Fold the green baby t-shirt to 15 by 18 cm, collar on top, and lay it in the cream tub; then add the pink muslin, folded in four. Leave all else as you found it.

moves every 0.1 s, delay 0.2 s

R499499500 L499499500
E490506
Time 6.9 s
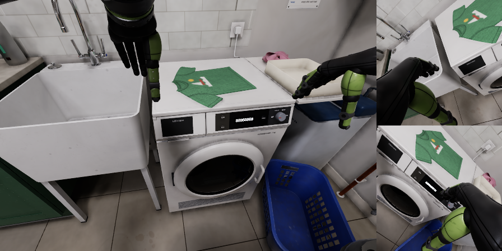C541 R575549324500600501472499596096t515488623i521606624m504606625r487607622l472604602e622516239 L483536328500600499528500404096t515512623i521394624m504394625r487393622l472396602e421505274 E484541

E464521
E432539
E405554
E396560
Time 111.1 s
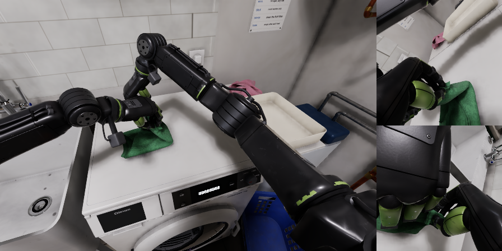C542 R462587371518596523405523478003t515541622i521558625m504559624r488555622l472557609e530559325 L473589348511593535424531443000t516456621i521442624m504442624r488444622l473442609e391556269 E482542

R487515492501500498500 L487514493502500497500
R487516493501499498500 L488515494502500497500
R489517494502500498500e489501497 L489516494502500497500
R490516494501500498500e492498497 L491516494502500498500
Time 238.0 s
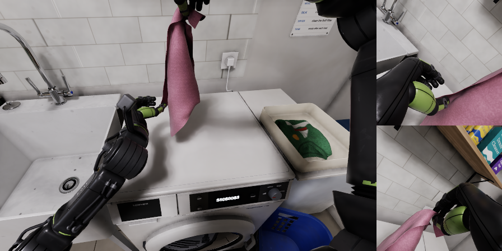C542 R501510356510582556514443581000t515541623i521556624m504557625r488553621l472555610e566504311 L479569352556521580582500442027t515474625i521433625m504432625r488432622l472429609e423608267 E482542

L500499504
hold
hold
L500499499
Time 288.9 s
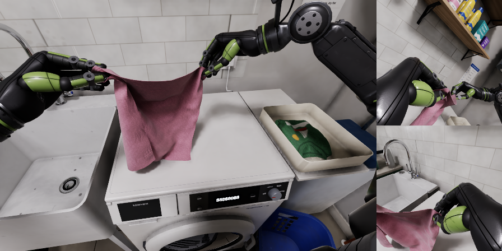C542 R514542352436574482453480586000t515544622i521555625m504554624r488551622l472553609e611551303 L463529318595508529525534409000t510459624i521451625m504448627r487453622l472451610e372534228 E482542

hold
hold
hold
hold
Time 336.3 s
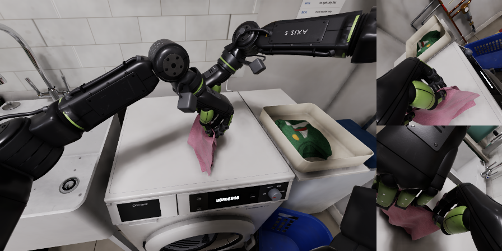C542 R515576353500600500401500483000t516543622i520558625m504558625r488554622l472556609e590515308 L520577327499600503401500483000t515459623i521445625m504444624r488448622l472447609e432551293 E482542

R514511501 L514511500e509491501
R513510501 L514510501501500500500e511490501
R514511501 L514511501501500500500
R515511502 L515511501
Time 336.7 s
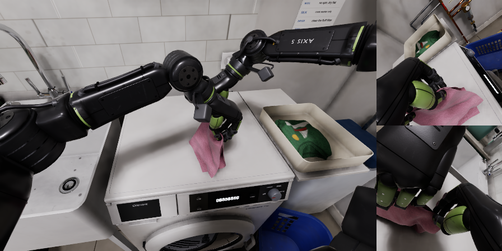C542 R521581354500600500401500483000t516543622i520558625m504558625r488554622l472556609e594518307 L526582328499600504401500483000t515459623i521445625m504444624r488448622l472447609e435547293 E482542

R515512502 L514512501501500500500
R515512501 L514513501
R514512501 L515512501501500500500
R513512501 L514512501502500500500
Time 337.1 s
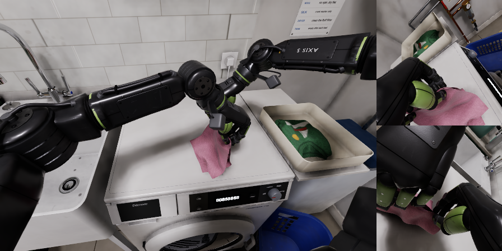C542 R528586355500600500401500483000t516543622i520558625m504558625r488554622l472556609e597521306 L533587329499600505401500483000t515459623i521445625m504444624r488448622l472447609e441547294 E482542

R512513501 L512513500
R512513501 L511513500
R511513501 L511513501501499500500
R511515501 L512515500
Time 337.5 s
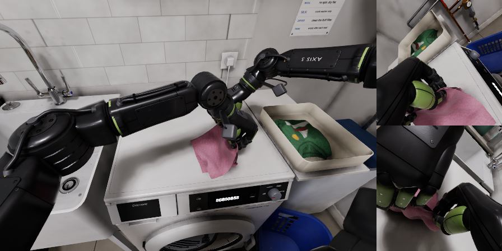C542 R534593356500600500401500483000t516543622i520558625m504558625r488554622l472556609e600525306 L539593330499600507401500484000t515459623i521445625m504444624r488449622l472447609e446551295 E482542

R512516501 L511516501502500500500
R511515501 L511515500
R510514500 L510514500
R508513500 L509513500501500500500e513503499
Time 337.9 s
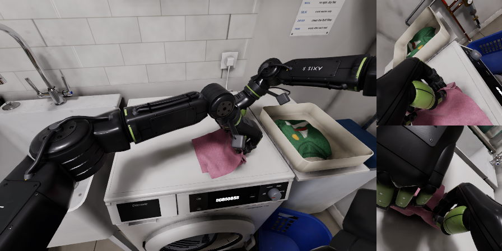C542 R540600357500600500401500483000t516543622i520558625m504558624r488554622l472556609e602528306 L544600331498600508401500483000t515459623i521445625m504444624r488449622l472447609e452554295 E482542

R507512500 L507512500e511503499
R506509500e499502502 L505509500501500500500
R504506500 L503506499
R501502499 L501503499
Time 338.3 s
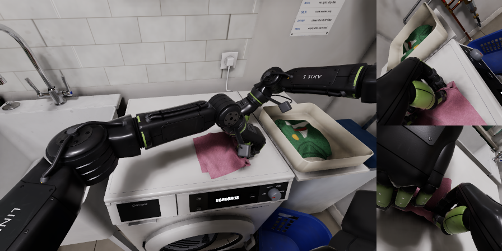C542 R544606358500600500401500483000t516543622i520558625m504558624r488554622l472556609e603531306 L549607332498600509401500483000t515459623i521445625m504444624r488449622l472447609e456557294 E482542

hold
hold
hold
hold
hold
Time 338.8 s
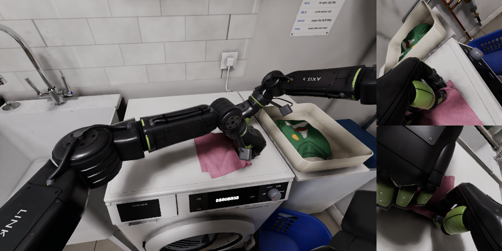C542 R545608358500600500401500483000t516543622i520558625m504558624r488554622l472556609e603531306 L550609332498600510401500483000t515459623i521445625m504444624r488449622l472447609e457558294 E482542

hold
L499498498
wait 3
R501499499 L500499498503500500500
R502499500 L502499498507500501500
R503499500 L503499498509500502500
R503498499 L504499497510500502500e504498500
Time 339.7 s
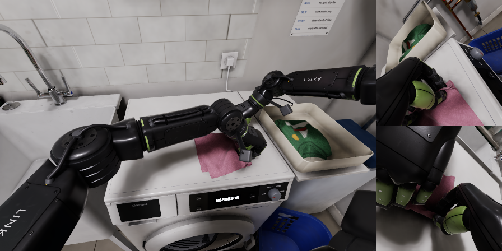C542 R545608358500600500401500483000t516543622i520558625m504558624r488554622l472556609e603531306 L550609332498599513401500483000t515459623i521445625m504444624r488449622l472447609e457558294 E482542

R504498499 L504499497510500501500e503505500
R504499499 L504499497511500501500e502510499
R503498500 L503498498510500502500e504506499
R503499500 L503499498509500502500
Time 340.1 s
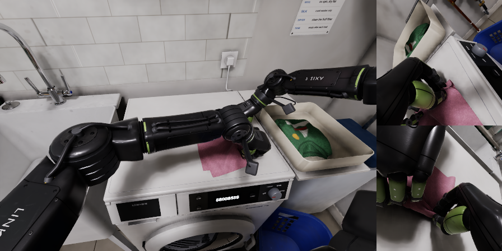C542 R547608358500600500401500483000t516543622i520558625m504558624r488554622l472556609e604531305 L552608332495596528401500483000t515459623i521445625m504444624r488449622l472447609e457556294 E482542

L502500498507500501500
R501498499t501507498i500494498 L502498498505500500500
hold
R500499499t500506498
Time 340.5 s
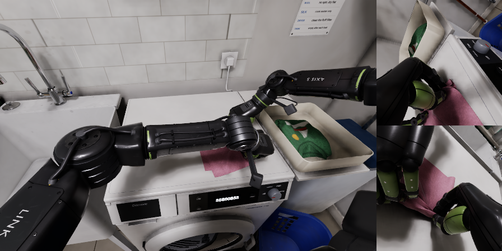C542 R548608359500600500401500483000t516543622i520558625m504558624r488554622l472556609e604532305 L553609333493592539401500483000t515459623i522445625m504444624r488449622l472447609e458558294 E482542

R500500499t500502499i500496499m500499500r500502500l500502500
Rt499493501i500501500m500503500r500507500l500507500
R499500499t499487502i500505500m500506501r500509500
R499500499t499487502i500506501r500508500l500508500
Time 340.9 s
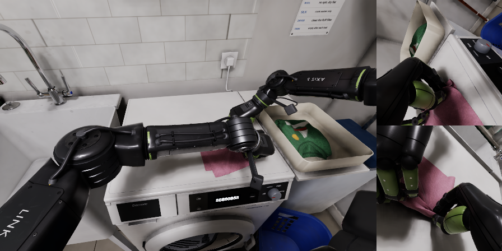C542 R549608359500600500401500483000t516543622i521558625m504558625r488555622l472557609e604532305 L553609333493591540401500483000t515459623i522445625m504444624r488449622l472447609e458557294 E482542

R499500499t500489501i500507500m500506500r500507500l500508500
Rt500494500i500504500m500504500
R499499498
hold
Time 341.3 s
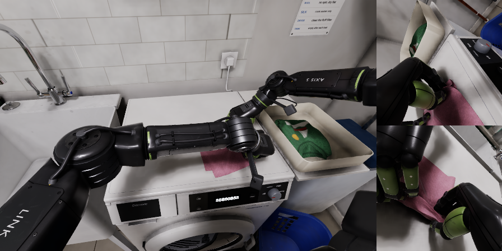C542 R549609359500600500401500483022t515528624i521565625m504565625r488566622l472567609e604532305 L553609333493591540401500483000t515459623i522445625m504444624r488449622l472447609e458557294 E482542

R500499497
R500499497
R500499495
R500498493
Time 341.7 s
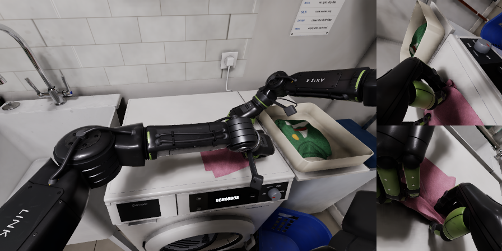C542 R549609358500600500401500483025t515527624i521566625m504566625r488567622l472569609e604532305 L553609333493591540401500483000t515459623i522445625m504444624r488449622l472447609e458557294 E482542

R501498492
R501499491
R501499489
R500498489
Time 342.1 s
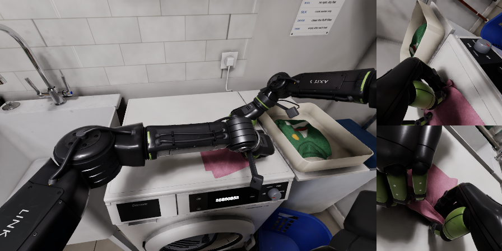C542 R549609356500600500401500483025t515527624i521566625m504566625r488567622l472569609e606532304 L553609333493591540401500483000t515459623i522445625m504444624r488449622l472447609e458557294 E482542

R501498489
R501499490
R500499490
R501499491
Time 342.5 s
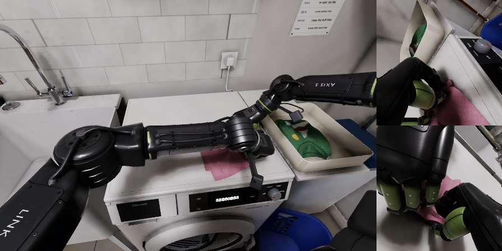C542 R550609352500600500401500483025t515527624i521566625m504566625r488567622l472569609e609532301 L553609333493591540401500483000t515459623i522445625m504444624r488449622l472447609e458557294 E482542

R501499493
R500498494
hold
hold
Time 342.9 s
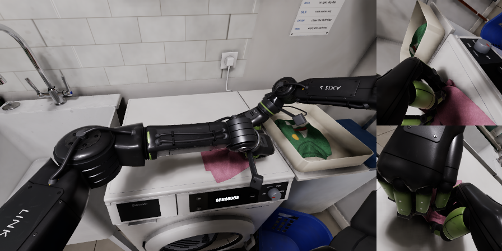C542 R550609349500600500401500483025t515527624i521566625m504566625r488567622l472569609e611532298 L553609333493591540401500483000t515459623i522445625m504444624r488449622l472447609e458557294 E482542

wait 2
R499498499t500498500i500502500m500502500r500502500l500502500 L499497499
R499497500t500496500i500504500m500504500r500504500l500504500 L499495499499500500500
R498495501i500504500 L499493499
R497494501t500496500i500505500m500504500r500504500l500504500 L499492499499500500500
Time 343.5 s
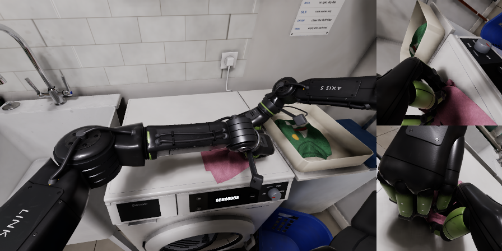C542 R550609348500600500401500483026t515526624i521567625m504567625r488567622l472570609e611532298 L553608333493591540401500483000t515459623i522445625m504444624r488449622l472447609e458557294 E482542

R497494501i500503500m500503500 L498491498499500500500
R498494501 L498490498498500499500
R499493500 L498490499
R499493499t500499500i500501500m500501500r500501500l500501500 L498490499499500500500
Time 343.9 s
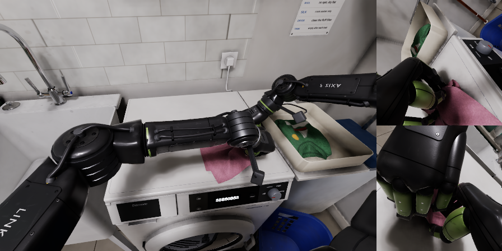C542 R550607349500600500401500483035t515522624i521572625m504572625r488572622l472575609e610531298 L553606333493592538401500483000t515459623i522445625m504444624r488449622l472447609e458556294 E482542

R499492498 L499489499498500500500
R499491498 L499490499
R499491498 L499491498499500500500
R498492499 L498492498499500500500
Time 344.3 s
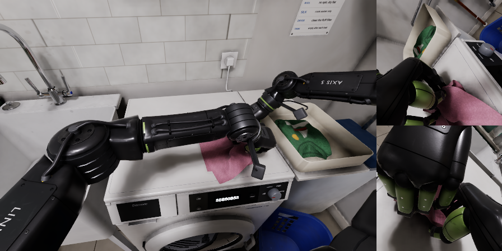C542 R549605350500600500401500483037t515521624i521573625m504573625r488574622l472575609e610530298 L552602333494593536401500483000t515459623i522445625m504444624r488449622l472447609e457554294 E482542

R498492499 L498494499
R499494499 L498495499
hold
hold
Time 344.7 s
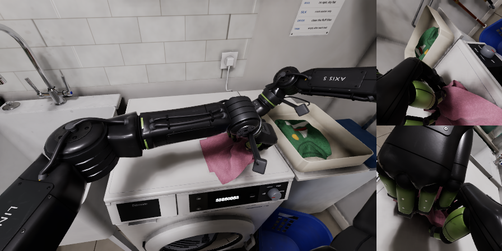C542 R549601350500600500401500483038t515521624i521573625m504573625r488574622l472576609e610529298 L552599332494594534401500483000t515459623i522445625m504444624r488449622l472447609e457553294 E482542

L500499499
hold
R499497499t500499500m500501500r500501500l501501500 L499498499499500499500
R498494502499500500500 L498495498498500499500
R497490506498500500500t500498500i500501500r500501500l500501500 L497492498498500500500
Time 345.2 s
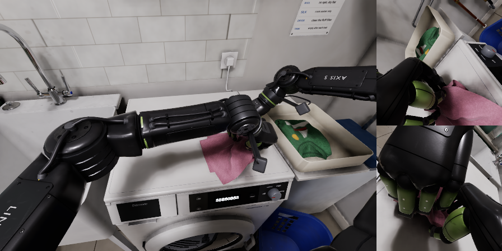C542 R549601350500600500401500483038t515521624i521573625m504573625r488574622l472576609e610529297 L552598333494594534401500483000t515459623i522445625m504444624r488449622l472447609e457553294 E482542

R496486509497500499500r500501500l500501500 L496489499497500500500
R496483510496500499500i500502500m500501500r500501500 L495487499496500499500e500491500
R496481511495500499500i500501500r500501500l500501500e487496511 L495485499495500499500e499485500
R496479511495500499500t501499500i500501500m500501500r500501500l500501500 L494484499495500499500e498482499
